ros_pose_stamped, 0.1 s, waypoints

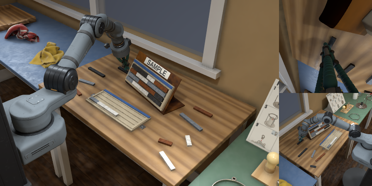R 764 246 27, 37 12 -92, -44 -85 -28, 2. Base. Camera -255 -853 875, 59 57 -57, 70 -71 1
pose: {position: {x: 0.7637, y: 0.2463, z: 0.0269}, orientation: {x: -0.948, y: 0.250, z: -0.167, w: 0.105}}
gripper: {position: 0.0020}
base: {forward: 0.0000, left: 0.0000, turn_left: 0.000}

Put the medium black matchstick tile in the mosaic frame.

pose: {position: {x: 0.7280, y: 0.2400, z: 0.0229}, orientation: {x: -0.949, y: 0.254, z: -0.160, w: 0.101}}
gripper: {position: 0.0004}
base: {forward: 0.0000, left: 0.0004, turn_left: 0.000}
